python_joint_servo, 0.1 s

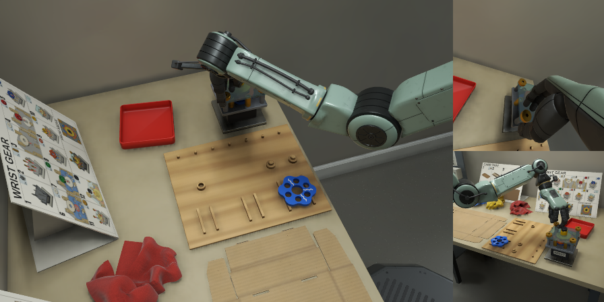R joints -9 36 71 -37 -98 72, 735 -16 962, 0 0 -100, 31 -95 0, 38, tips 19 28 149, 31 85 150, 9 85 149, -13 48 79. Torso joints 720. Base. Camera 263 716 1786, 34 -53 -77, -85 -52 -2
arm.servo_j([-0.157, 0.625, 1.244, -0.644, -1.715, 1.264])
arm.gripper.move(0.038)
arm.move_thumb(0.019, 0.028, 0.149)
arm.move_index(0.031, 0.085, 0.150)
arm.move_middle(0.009, 0.085, 0.149)
arm.move_ring(-0.013, 0.048, 0.079)
torso.move(0.720)
base.move(0.000, 0.000, 0.000)

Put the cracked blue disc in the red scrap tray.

arm.servo_j([-0.157, 0.628, 1.254, -0.645, -1.725, 1.256])
arm.move_thumb(0.019, 0.027, 0.149)
